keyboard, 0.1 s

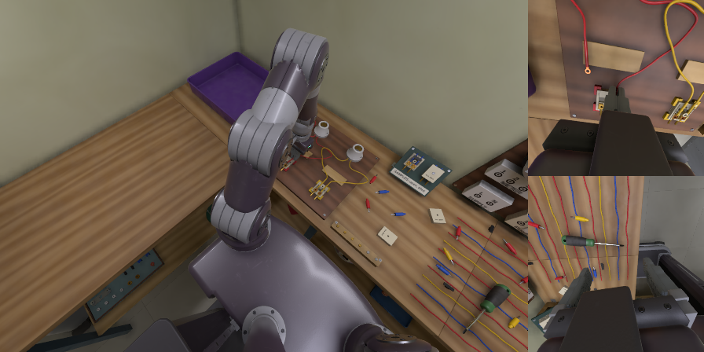R 589 570 -87, 1 100 1, -62 1 -79, 94. L 123 707 478, 0 100 0, 69 0 -73, 3. Base. Camera 742, 0 88 48, 100 0 0

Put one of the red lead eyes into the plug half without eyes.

L> f1 w1 x3
